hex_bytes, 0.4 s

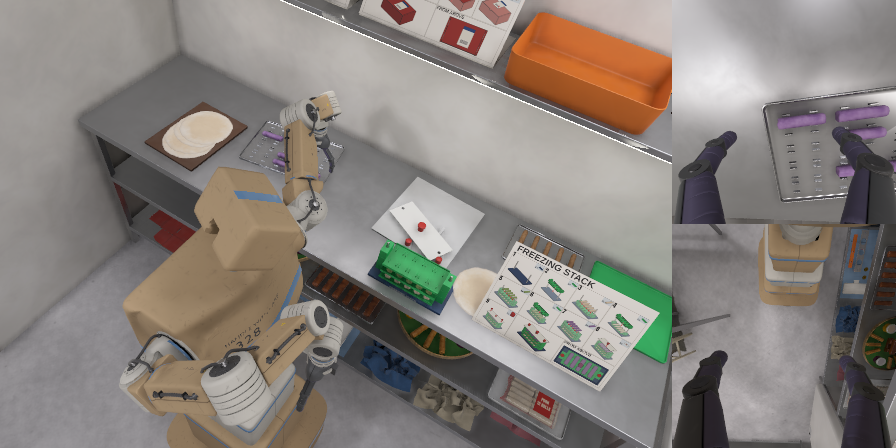R 64 1172 454, 0 100 0, 53 0 85, 126, tips 0 -74 146, 0 74 147. L 45 1314 1336, 0 100 -2, -89 1 46, 112, tips 0 65 147, 0 -64 147. Base. Camera 1414, 7 78 62, 100 -9 0

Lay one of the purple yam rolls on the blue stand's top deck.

80180080080080080000080080080080080080076793586D7EC7FB7031CA800800800800800800800800800
